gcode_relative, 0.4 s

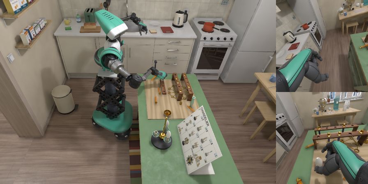R 539 -13 114, 17 64 -75, 96 -27 -1, 35, tips 15 12 124, 15 81 125, 6 44 74, -10 40 66, -22 39 60. L 329 402 378, 13 -23 -96, -86 -50 0, 32, tips 15 -14 124, 15 -80 125, 7 -44 74, -10 -40 66, -21 -39 59. Base. Camera 243 -1546 1278, 2 73 -68, 100 1 4

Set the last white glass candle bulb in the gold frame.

T1 G91 G1 X-0.2 Y0.9 Z-7.4 A0.2 B-0.1 C0.0 S35.4
T2 G91 G1 X0.0 Y0.0 Z0.0 A0.0 B0.0 C0.0 S32.4
